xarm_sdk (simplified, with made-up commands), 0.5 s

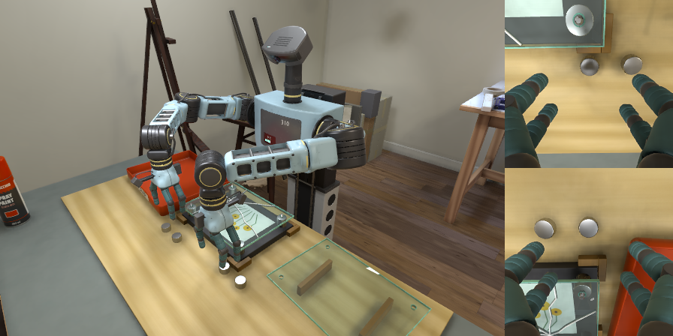R 559 -32 92, 0 0 -100, 0 -100 0, 84, tips 19 -53 132, 19 48 132, -19 44 132, -19 -44 132. L 564 222 92, 0 0 -100, 2 100 0, 84, tips 19 51 132, 19 -49 132, -19 -43 132, -19 43 132. Base. Camera 871 707 613, -58 -67 -47, -74 67 -2
right.set_servo_cartesian([559.4, -32.1, 91.8, 180.0, 0.2, -0.1])
right.set_gripper_position(642)
right.move_thumb(19.2, -52.5, 131.7)
right.move_index(18.6, 48.1, 131.9)
right.move_middle(-18.6, 43.6, 132.5)
right.move_ring(-18.6, -43.6, 131.9)
left.set_servo_cartesian([564.3, 222.1, 91.9, 180.0, 0.1, 178.8])
left.set_gripper_position(639)
left.move_thumb(18.7, 51.3, 131.9)
left.move_index(18.6, -48.9, 132.2)
left.move_middle(-18.6, -43.2, 132.3)
left.move_ring(-18.6, 43.0, 132.4)
base.move(0.0, 0.0, 0.0)

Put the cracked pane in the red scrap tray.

right.set_servo_cartesian([506.5, -25.6, 109.8, 184.2, 0.2, -0.1])
right.set_gripper_position(749)
right.move_thumb(18.1, -57.3, 131.4)
right.move_index(18.6, 57.5, 131.2)
right.move_middle(-18.6, 57.0, 131.7)
right.move_ring(-18.6, -57.2, 130.9)
left.set_servo_cartesian([513.7, 200.1, 112.0, 181.9, 3.7, 119.2])
left.set_gripper_position(749)
left.move_thumb(18.7, 58.0, 131.1)
left.move_index(18.6, -57.8, 131.1)
left.move_middle(-18.6, -56.2, 131.4)
left.move_ring(-18.6, 56.0, 131.5)
base.move(0.1, 0.0, 0.0)
